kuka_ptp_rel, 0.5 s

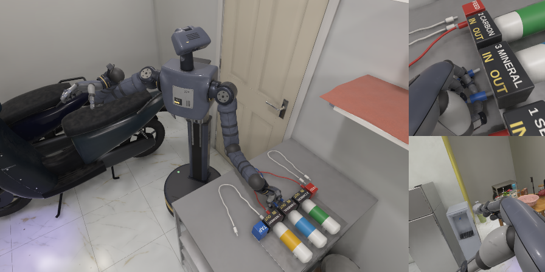R joints 55 55 -17 143 18 -108 106, 494 -315 499, 88 17 -43, 34 -87 35, 96, tips 15 -12 123, 21 106 124, 4 106 125, -13 107 122, -28 104 102. L joints 13 14 34 92 -34 -104 111, 365 603 23, 25 27 -93, 86 -50 9, 3, tips 17 -34 106, 19 -59 108, 6 -45 64, -11 -42 56, -22 -42 51. Torso joints 774. Camera 1071 480 1058, -69 -26 -67, -36 93 1

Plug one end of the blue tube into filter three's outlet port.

R: PTP_REL {A1 0.17, A2 -0.14, A3 -0.22, A4 -0.03, A5 -0.12, A6 -0.11, A7 -0.03}
L: PTP_REL {A1 4.64, A2 1.30, A3 0.59, A4 -6.29, A5 -2.21, A6 -1.47, A7 3.89}
L: GRIP(0.5)
L: SET_thumb({thumb_x 3.0, thumb_y -16.7, thumb_z -10.6})
L: SET_index({index_x 4.0, index_y 14.9, index_z -10.9})
L: SET_middle({middle_x 0.0, middle_y -0.2, middle_z -1.3})
L: SET_ring({ring_x -0.4, ring_y -1.3, ring_z -0.2})
